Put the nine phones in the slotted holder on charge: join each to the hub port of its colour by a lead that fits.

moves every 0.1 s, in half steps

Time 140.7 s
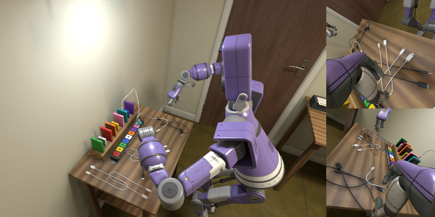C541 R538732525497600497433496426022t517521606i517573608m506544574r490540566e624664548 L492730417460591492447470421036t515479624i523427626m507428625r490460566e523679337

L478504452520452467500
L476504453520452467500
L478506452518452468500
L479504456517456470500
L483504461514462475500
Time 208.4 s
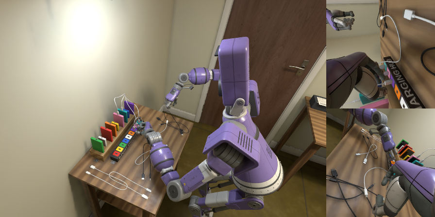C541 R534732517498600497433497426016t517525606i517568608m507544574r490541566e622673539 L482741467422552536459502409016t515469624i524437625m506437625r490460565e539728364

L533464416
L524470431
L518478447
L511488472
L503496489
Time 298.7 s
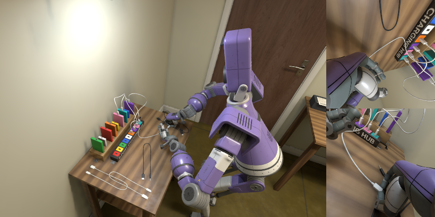C541 R535762500497600502411497545001t517534605i519557607m506543571r490540564e607708546 L517731471464468588506405468019t515471624i524436625m506437625r490460566e554712351

Ri501493497m500500497r500500497
Rm500500497r500500497
Rt501507497m500500497r500500497
hold
R498498501t501509496i502491495m500500497r500501497 L501500502
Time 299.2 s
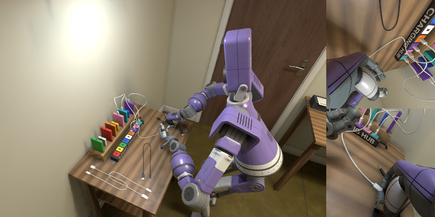C541 R534762500497600502411496545001t518534605i518557608m506543567r490540559e607708546 L517731471464468588506405468019t515471624i524436625m506437625r490460566e554712351

R498486501t501512494i502488493m500500497 L506500513
R498472501500498500500i503487493r500501498 L511502530
R498460501500494500500t502511495i500489494m500501498r500501499 L517504547
R498452499500488500500t503507497i497494497m500501498r500501499 L522506556
R493434496500476500500t502505498i499495497r500501499e493458527 L523506552
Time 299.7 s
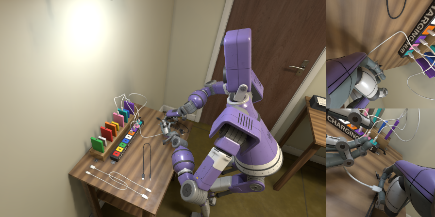C541 R534753500497600502408496539000t516535606i522556608m506544563r490542556e607706548 L521732481464468588506405468019t515471624i524436625m506437625r490460566e553718359

R484422496500462500500m500501499r500501499 L518504541
R480438495498448501500t502506497i500493496 L510502522
R476462494498440501500
R476480494498438501500
R473486493500438500500t501507496i501491495
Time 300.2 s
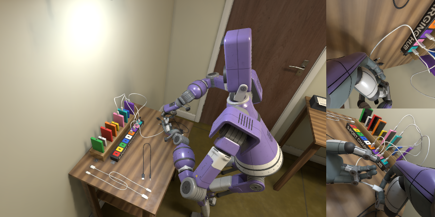C541 R528741498496600500400496493001t516535606i519556608m506545562r490543556e607694555 L522733485464468588506405468019t515471624i524436625m506437625r490460566e554721364

R473490493500438500500t501509496 Lm500499500
R473492493500436500500t501510495i502489493
R474490495501438498500t502511495i503488493e473462506
R473488493503436497500t503512494i503487492e460464499
R473488491507438496500e452470493
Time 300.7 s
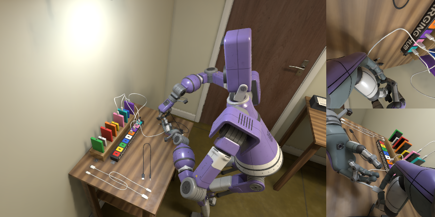C541 R522739497498600501419499442001t516534607i519555607m506545562r490543556e601685557 L522733485464468588506405468020t515470624i524436625m506436625r490460566e554721364

R474488491509438495500t502513492
R474488491512438492500
R476486490516440491500
R476486490519440493500
R476486490519440493500
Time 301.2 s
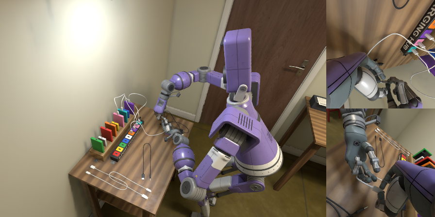C541 R515736495501599514460513409001t516534607i519555607m506545562r490543556e586680551 L522733485464468588506405468020t515470624i524436625m506436625r490460566e554722364

R476484490519440493500
R476484490519442493500
R478486489519444495500
R481488491519448495500t500511493i502490494e445474451
R484490494515458496500t500510494i502491495
